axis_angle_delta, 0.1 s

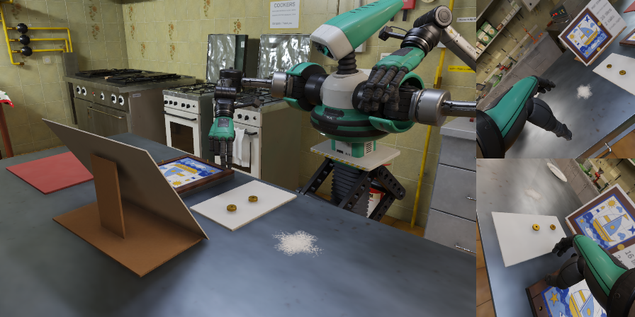R 531 -41 85, 2 3 -100, 61 79 4, 50, tips 15 16 124, 23 81 126, 6 81 125, -10 40 66, -21 39 60. L 379 366 307, 16 0 -99, -99 0 -16, 96, tips 15 12 123, 21 -106 124, 4 -106 125, -13 -107 122, -28 -104 102. Base. Camera 1089 847 468, -53 -78 -34, -83 56 -1

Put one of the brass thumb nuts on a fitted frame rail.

right position: 0.5 6.5 -0.1; rotation: 0.00 0.00 1.00 17.0; gripper: 4.6; thumb: 0.0 0.1 0.0; index: 0.0 -0.4 0.0; middle: 0.0 -0.4 0.0; ring: 0.0 0.0 0.0; little: 0.0 0.0 0.0
left position: 0.0 0.0 0.0
base: 0.0 0.0 0.0
